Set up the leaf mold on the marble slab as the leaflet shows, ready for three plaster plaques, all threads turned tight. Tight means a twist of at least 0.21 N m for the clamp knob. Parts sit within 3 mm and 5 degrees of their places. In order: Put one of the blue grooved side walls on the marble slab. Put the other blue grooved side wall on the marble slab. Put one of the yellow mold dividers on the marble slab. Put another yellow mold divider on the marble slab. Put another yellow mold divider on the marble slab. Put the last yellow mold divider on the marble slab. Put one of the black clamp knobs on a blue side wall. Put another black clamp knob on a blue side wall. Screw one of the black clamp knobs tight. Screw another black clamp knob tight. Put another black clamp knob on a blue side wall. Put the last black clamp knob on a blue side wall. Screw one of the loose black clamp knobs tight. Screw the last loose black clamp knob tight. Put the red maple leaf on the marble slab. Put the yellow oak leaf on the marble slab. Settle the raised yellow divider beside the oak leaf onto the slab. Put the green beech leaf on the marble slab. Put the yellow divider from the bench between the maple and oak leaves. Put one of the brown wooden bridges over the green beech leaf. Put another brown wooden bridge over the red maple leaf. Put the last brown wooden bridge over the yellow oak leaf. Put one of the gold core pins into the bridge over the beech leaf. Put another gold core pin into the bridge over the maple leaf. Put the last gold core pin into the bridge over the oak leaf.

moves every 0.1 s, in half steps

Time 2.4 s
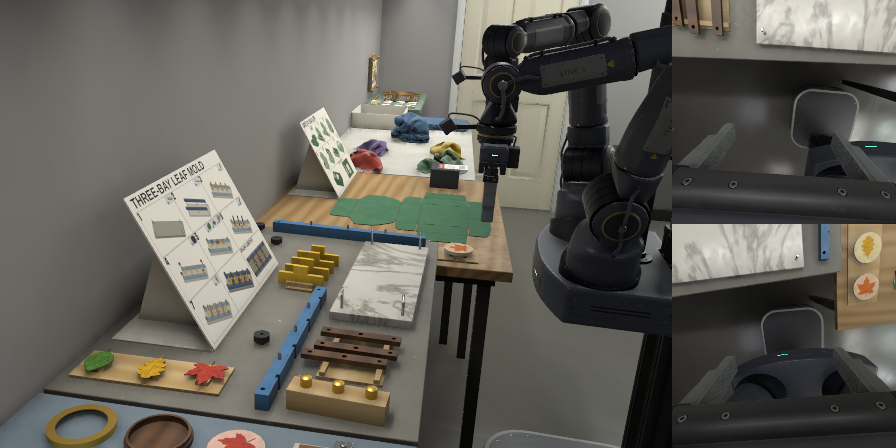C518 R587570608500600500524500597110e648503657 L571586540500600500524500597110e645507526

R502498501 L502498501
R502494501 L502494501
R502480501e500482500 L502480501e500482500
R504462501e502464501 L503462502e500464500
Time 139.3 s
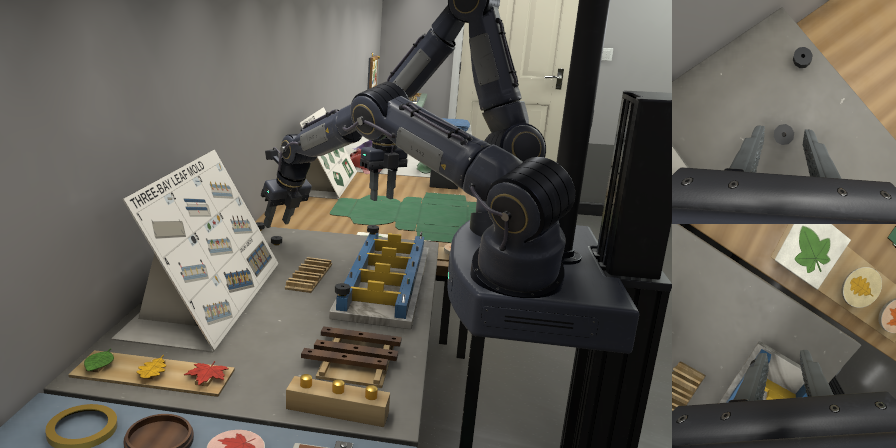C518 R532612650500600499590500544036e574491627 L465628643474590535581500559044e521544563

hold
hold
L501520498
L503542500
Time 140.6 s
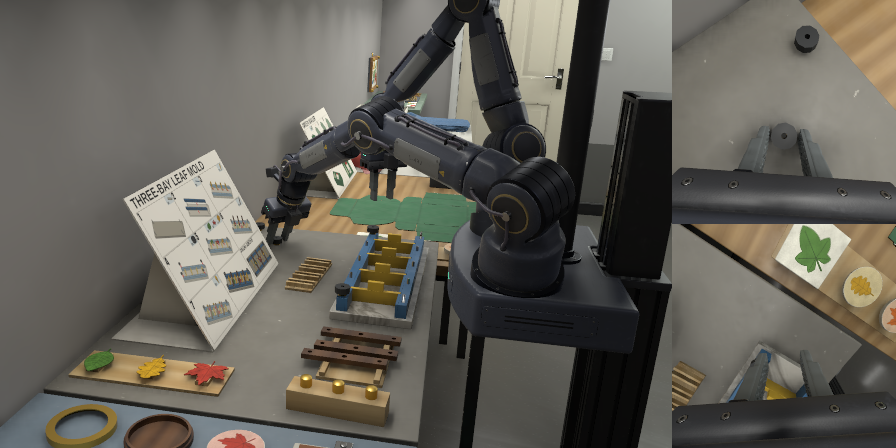C518 R531612650500600499590500544036e574491627 L465639643475590535581500558029e520551564

hold
L502498497
hold
hold
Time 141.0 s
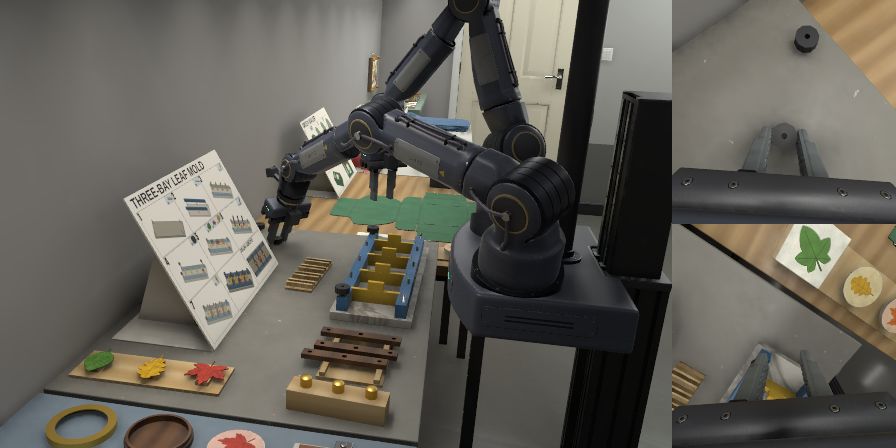C518 R531612650500600499590500544036e574491627 L466639643475590535581500558028e520551564

hold
L501466498
R497498498502498501508 L502432497
R472500503503494502500 L509410489
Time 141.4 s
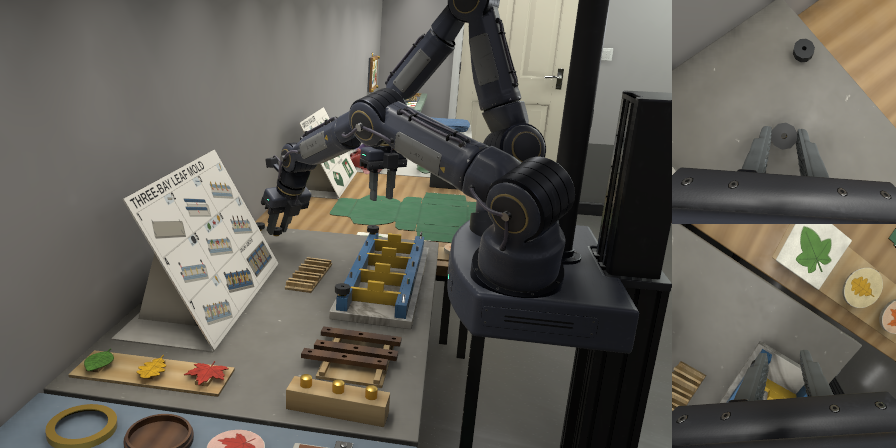C518 R531612650499600500589501545036e574491627 L466631643475590536581500558028e521547563

R439504513505488504500 L520416472500494500500
R407508521506484505500 L535438443500470500500
R388508526508480506500 L552460416500444500500
R379508527509478507500 L565480396500432500500
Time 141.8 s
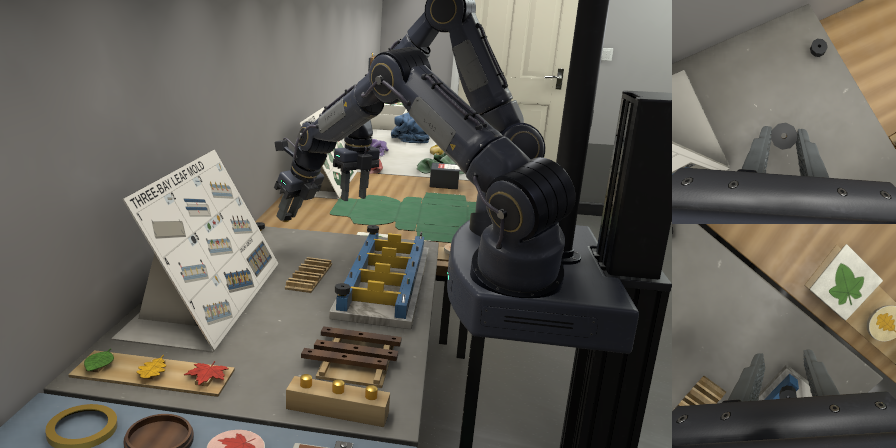C518 R511614655496600504583501556044e562496626 L473619630466590528564500577028e529527560

R379508527510478510500 L568492385498432499500
R376510527510480510500 L569498381498432499500
R375510529510480510500 L572498381497432500500
R374508527509478507500 L574500380499432502500
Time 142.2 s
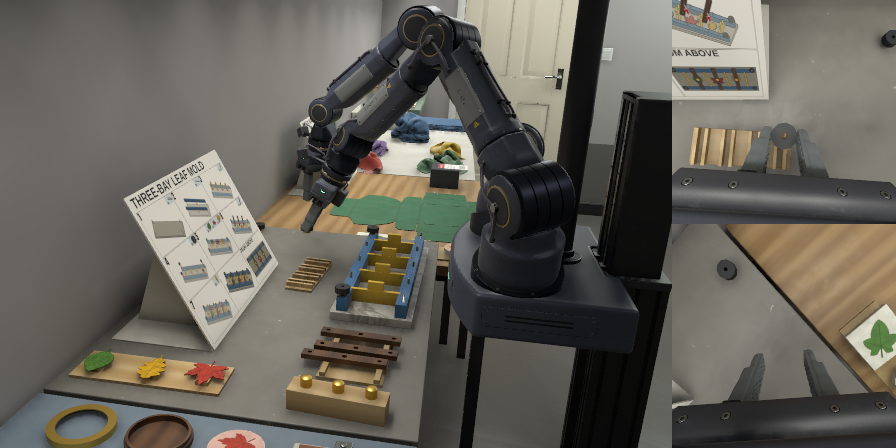C518 R485616661489599510574501567044e547506627 L487619607458590510522500598028e551512563

R375508529509478507500 L574500380499432502500
R376508527508478509500 L572500384498432499500
R379510527510478510500 L574498380498428499500
R399520522508482509500 L575500383500426500500
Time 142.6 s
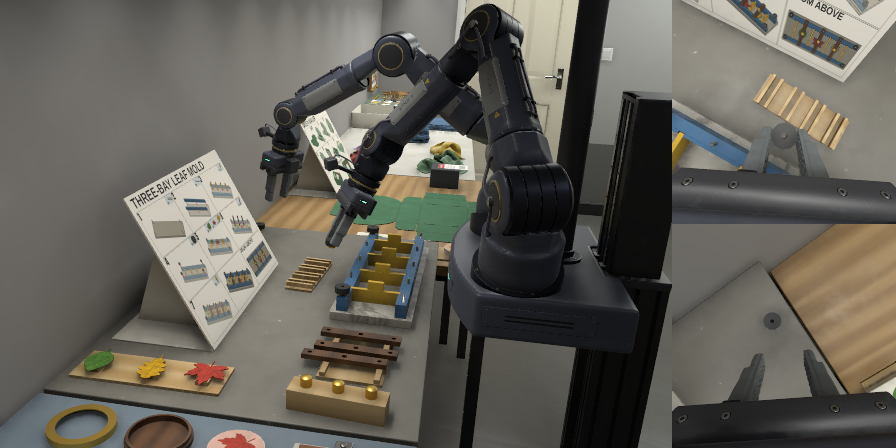C518 R460619667483598513563500578044e534521630 L502619583458590489473499596028e571508564

R424532516508486506500 L578500383499426502500
R454542510505492504500 L579500384497426500500
R478544505 L579500384498424499500
R494530501 L580500383498424499500
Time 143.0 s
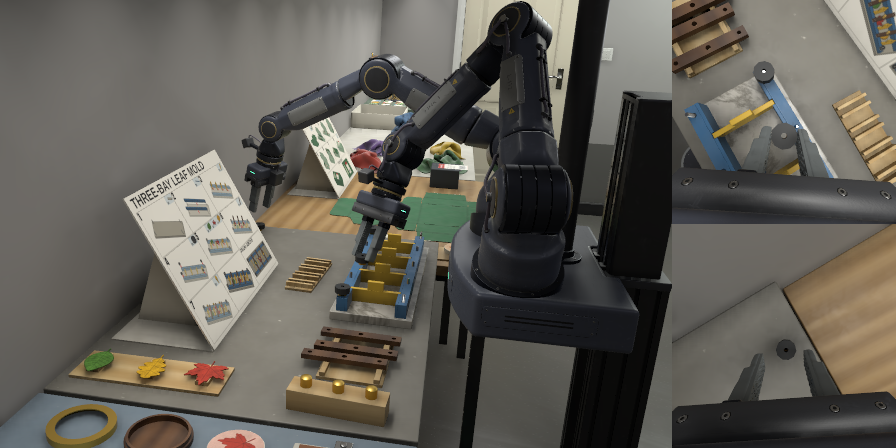C518 R452628670481597515559500581044e527534632 L517619560469590469428500570028e583507563

L581500385500424500500
L576500394500426500500
L569502407500434500500
L550510430498454499500
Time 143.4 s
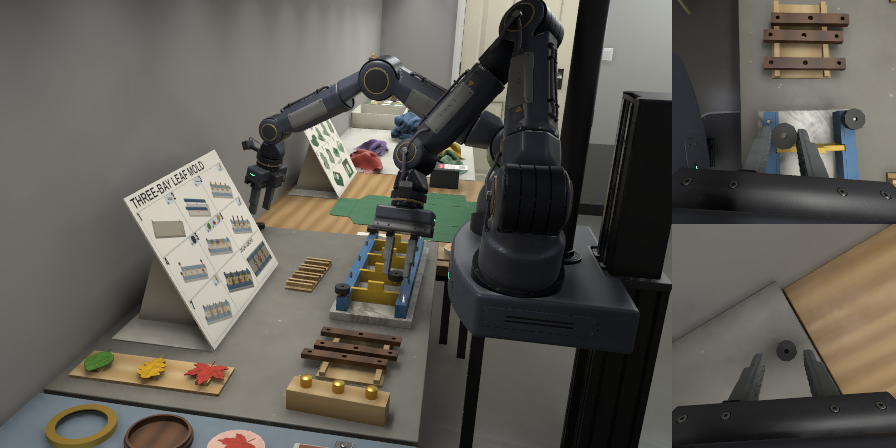C518 R452628670480597515559500581044e527535632 L532620539488590459404499528028e588505561

R501498498 L531518458498476499500
L513514480
L506504492500498500500
hold
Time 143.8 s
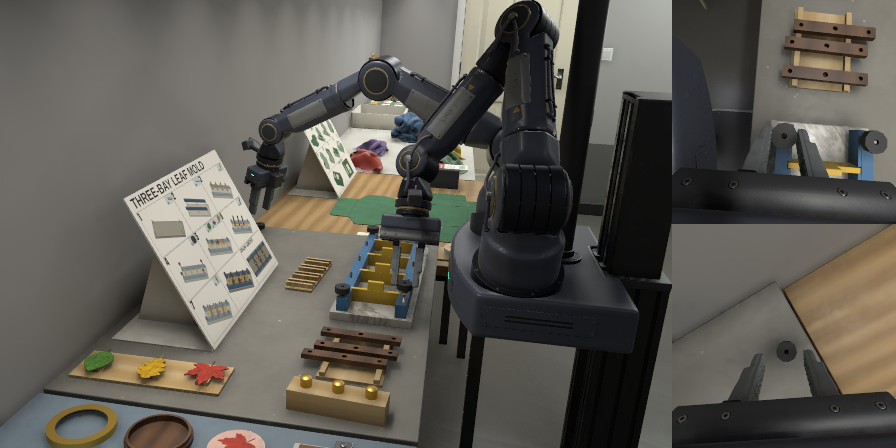C518 R452628670480597515559500581044e527535632 L534622536491590457402500522028e586506562

hold
R502512501500498500500
R502528504
R503538502
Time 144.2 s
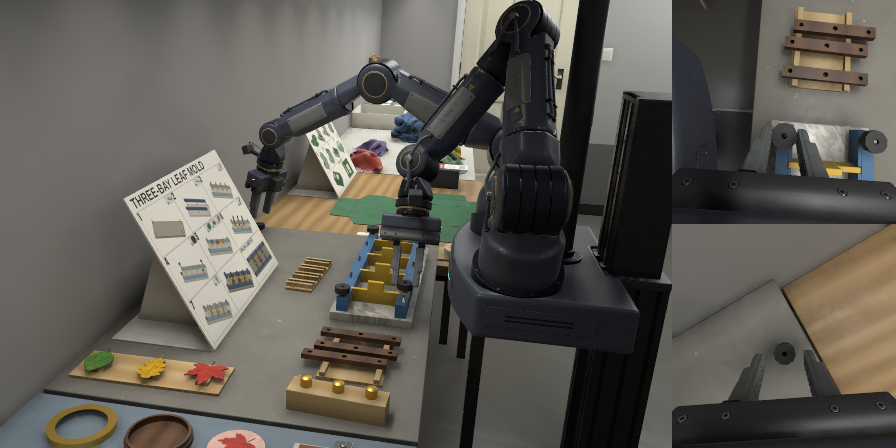C518 R452632670480597514558500581044e526537633 L534622536491590457402500522028e586506562

R501536498 L501500498
R501534498
R501530498
R501518498
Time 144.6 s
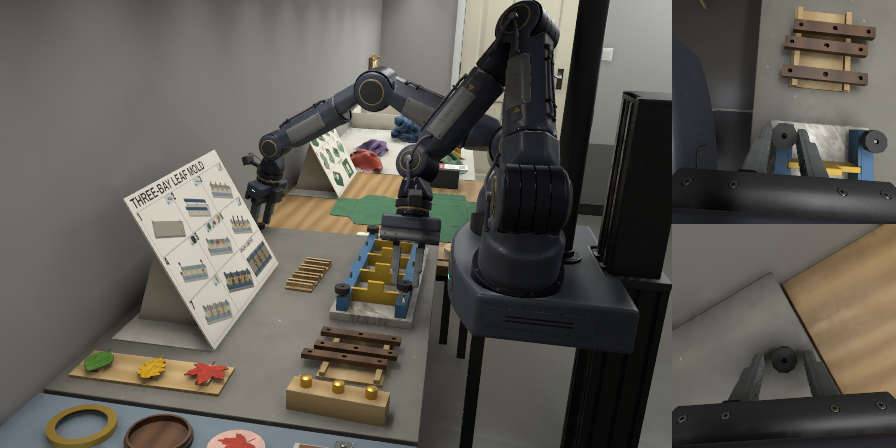C518 R452639670480597514558500581044e525541634 L534622536491590457402500522028e586506562

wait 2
R502496497500500500460
R502496497500500500460
R501498498500500500460
R501498498
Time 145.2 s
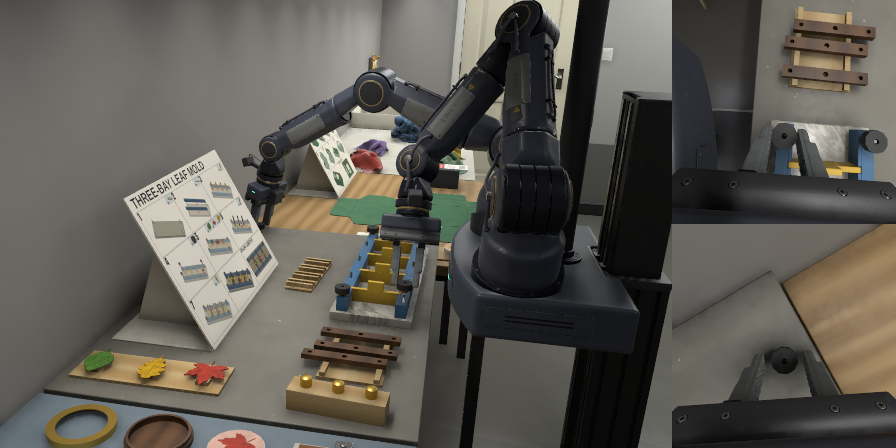C518 R452640670480597514558500581043e525542634 L534622536491590457402500522028e586506562

hold
R502498497502500501471
hold
hold
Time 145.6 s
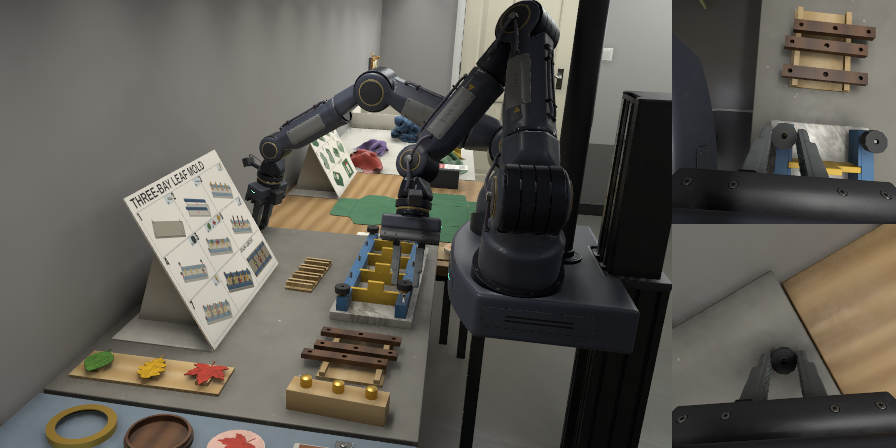C518 R452640670480597515558500581029e525541634 L534622536491590457402500522028e586506562

hold
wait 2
R501464498
R504432498
R512410494500498500500
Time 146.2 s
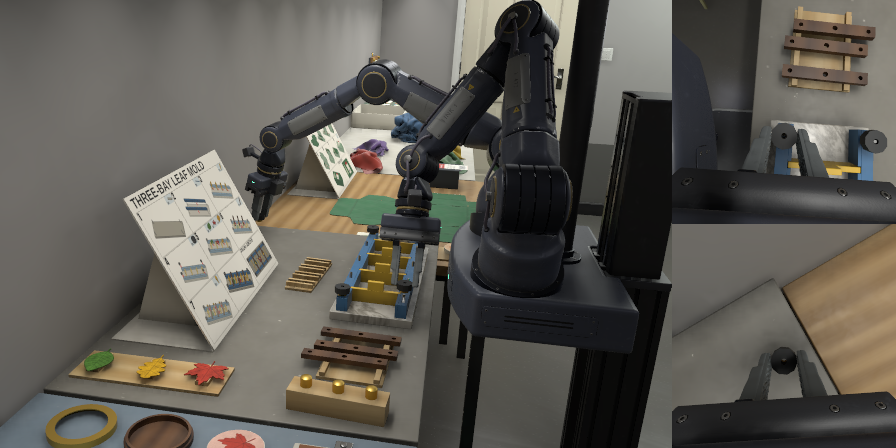C518 R452631670480597515558500581029e526537633 L534622536491590457402500522028e586506562

R528418487500492500500
R555434475500466500500
R583458463498438499500
R604480455498420499500
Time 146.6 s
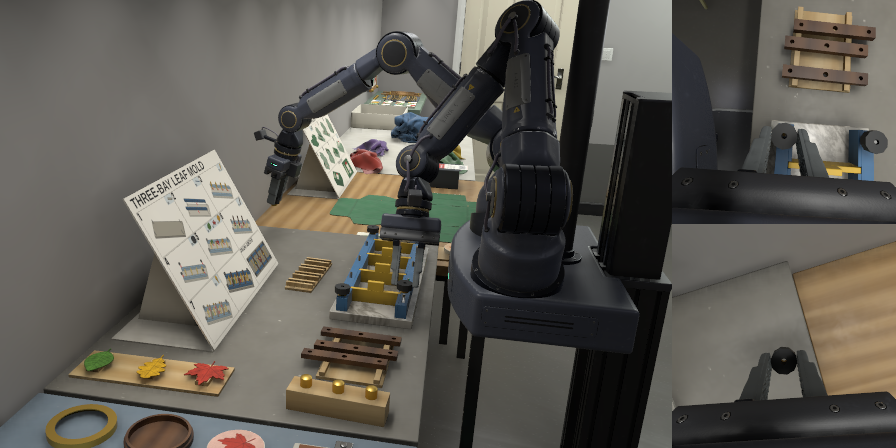C518 R465620665476597508532500595029e537521635 L534622536491590457402500522028e586506562

R617492450500414500500
R623498447500416500500
R628498445501416498500
R628498445500416497500
